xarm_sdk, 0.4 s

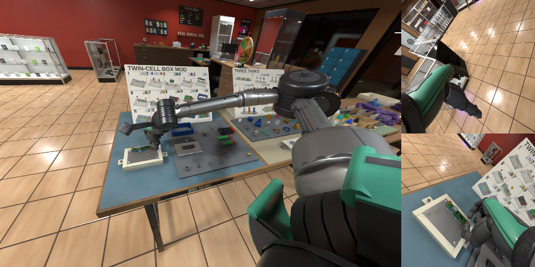R 534 -195 37, 5 0 -100, 100 -4 5, 4, tips 19 33 106, 18 61 108, 6 44 72, -10 41 65, -22 40 59. L 477 360 298, 0 0 -100, -85 -53 0, 96, tips 15 12 123, 21 -106 124, 4 -106 125, -13 -107 122, -28 -104 102. Base. Head -40 30. Camera 130 -58 400, 59 -56 -59, -64 -76 9
right.set_servo_cartesian([534.2, -194.6, 37.4, 176.9, -0.4, 87.7])
right.set_gripper_position(39)
right.move_thumb(18.8, 33.2, 105.6)
right.move_index(18.3, 60.7, 107.7)
right.move_middle(6.4, 44.3, 72.5)
right.move_ring(-10.2, 40.9, 64.7)
right.move_little(-21.9, 40.1, 58.5)
left.set_servo_cartesian([477.1, 359.5, 297.6, -179.9, -0.1, -58.0])
left.set_gripper_position(850)
left.move_thumb(15.1, 12.0, 123.1)
left.move_index(21.1, -105.7, 124.2)
left.move_middle(4.0, -106.2, 125.3)
left.move_ring(-12.5, -106.9, 121.5)
left.move_little(-28.1, -104.4, 102.2)
base.move(0.0, 0.0, 0.0)
head.move(-40.3, 29.9)

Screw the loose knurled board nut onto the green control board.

right.set_servo_cartesian([535.1, -193.8, 35.0, 176.9, -0.4, 87.7])
right.set_gripper_position(42)
right.move_thumb(17.9, 32.7, 106.1)
right.move_index(18.3, 61.7, 107.7)
right.move_middle(6.4, 43.4, 74.4)
right.move_ring(-10.2, 40.4, 65.2)
right.move_little(-20.9, 39.1, 59.5)
left.set_servo_cartesian([477.3, 359.6, 297.5, -179.9, -0.1, -58.0])
